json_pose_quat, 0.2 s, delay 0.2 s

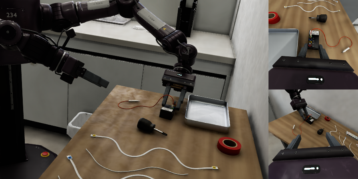R 583 234 113, 36 83 -42, 91 -20 37, 90. L 612 482 23, 52 -56 -64, -73 -68 0, 39. Camera 1337 -71 454, -80 45 -40, 44 89 10
{"right": {"position": [0.583, 0.234, 0.113], "rotation": [0.194, -0.591, -0.602, -0.500], "gripper": 0.090}, "left": {"position": [0.612, 0.482, 0.023], "rotation": [0.169, 0.831, -0.361, 0.387], "gripper": 0.039}}

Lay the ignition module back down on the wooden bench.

{"right": {"rotation": [0.195, -0.590, -0.603, -0.500]}, "left": {"position": [0.612, 0.481, 0.022], "rotation": [0.170, 0.831, -0.361, 0.387], "gripper": 0.054}}
